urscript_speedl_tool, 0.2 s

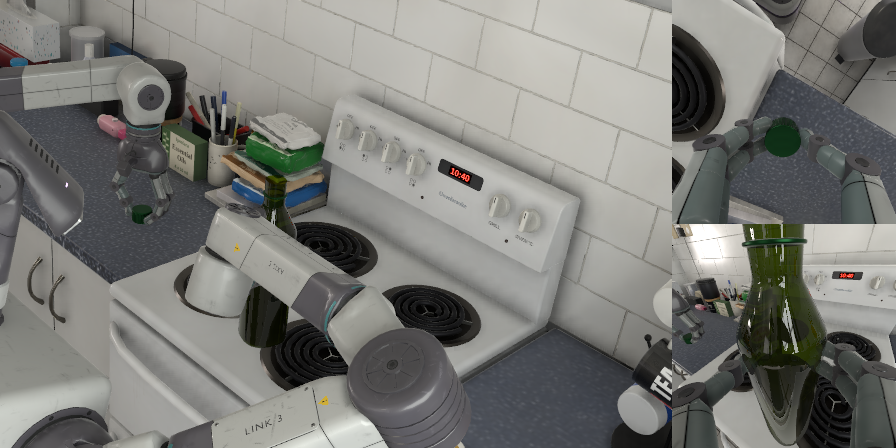R -16 742 1270, 24 31 92, 97 0 -25, 67, tips 0 -43 145, 12 41 146, -12 41 146. L -257 858 1563, 0 100 0, -94 0 33, 25, tips 0 22 144, 12 -20 146, -12 -21 146. Camera 964, 5 47 88, 99 -11 0

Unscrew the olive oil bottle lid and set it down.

speedl(in_tool([-0.022, 0.187, -0.066, -0.67, 0.00, 0.21]), a=5) # right
rq_move(150) # right
set_thumb([0.000, 0.000, 0.000]) # right
set_index([0.000, 0.000, 0.000]) # right
set_middle([0.000, 0.000, 0.000]) # right
speedl(in_tool([-0.052, 0.066, 0.189, 0.00, 0.00, 0.00]), a=5) # left
rq_move(234) # left
set_thumb([0.000, 0.000, 0.000]) # left
set_index([0.000, 0.000, 0.000]) # left
set_middle([0.000, 0.000, 0.000]) # left
